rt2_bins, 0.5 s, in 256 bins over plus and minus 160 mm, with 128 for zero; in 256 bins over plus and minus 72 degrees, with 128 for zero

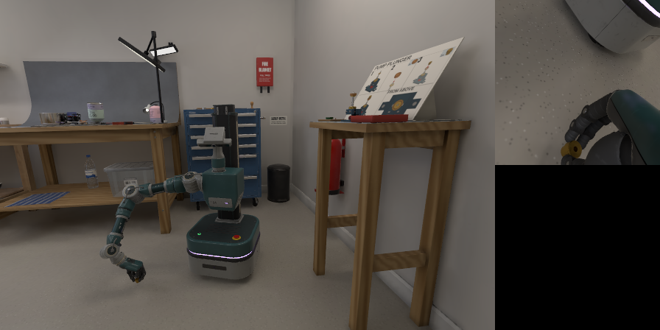R 313 -402 50, 1 0 -100, -51 86 0, 12, tips 16 32 125, 24 60 125, 6 60 126, -10 40 58, -21 40 53. Base. Camera 1221 445 884, -95 -23 -20, -23 97 -2

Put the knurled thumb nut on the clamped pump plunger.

0 138 140 169 127 124 132 255 128 128 128 128 128 128 128 128 128 128 130 127 127 129 127 128 128 128
